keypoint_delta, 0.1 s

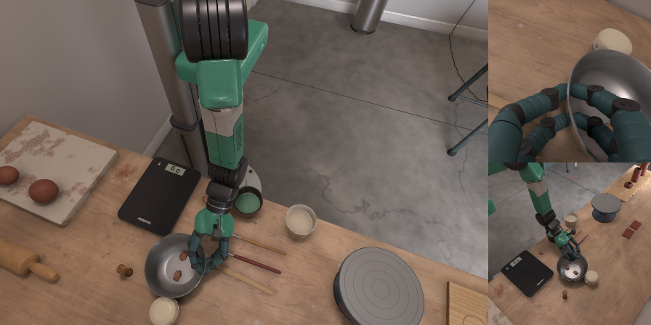R -100 703 131, -25 66 -71, -96 -28 7, 0, tips 19 -5 145, 18 7 146, -18 9 145, -18 -5 145. Camera 749, 0 86 52, 100 0 0

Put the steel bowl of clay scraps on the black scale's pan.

R504482509489494498490492498t500523486i500467478m500468480r500531480
